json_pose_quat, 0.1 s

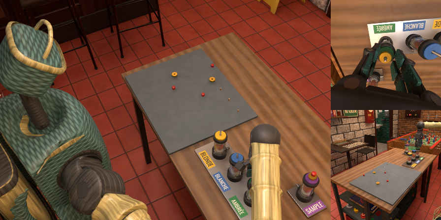R 523 -442 1006, 0 0 -100, 57 82 0, 36. Base. Camera -52 -791 2124, 37 54 -76, 77 -63 -7
{"arm": {"position": [0.523, -0.442, 1.006], "rotation": [0.000, 0.301, 0.954, 0.001], "gripper": 0.036}, "base": [0.000, 0.000, 0.000]}

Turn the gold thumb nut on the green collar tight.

{"arm": {"position": [0.523, -0.443, 1.005], "rotation": [0.001, 0.090, 0.996, 0.001]}}
